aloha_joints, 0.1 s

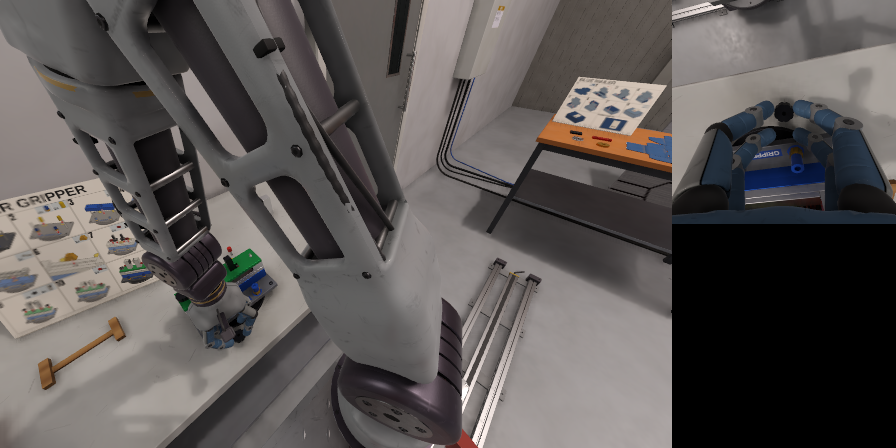R joints -21 21 143 -1 17 -59, 580 116 46, 0 -1 -100, 16 99 -1, 20, tips 18 -18 147, 18 18 146, -18 18 147, -18 -18 147. Torso joints 435. Base. Camera 258 129 564, 51 -54 -66, -73 -69 0
[-0.363, 0.364, 2.493, -0.018, 0.291, -1.035, 0.16, 0.018, -0.018, 0.147, 0.018, 0.018, 0.146, -0.018, 0.018, 0.147, -0.018, -0.018, 0.147, 0.435, 0.000, 0.000, 0.000]

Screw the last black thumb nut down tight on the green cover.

[-0.362, 0.378, 2.496, -0.014, 0.270, -1.035, 0.16, 0.018, -0.019, 0.147, 0.018, 0.018, 0.146, -0.018, 0.018, 0.147, -0.018, -0.019, 0.147, 0.435, 0.000, 0.000, 0.000]
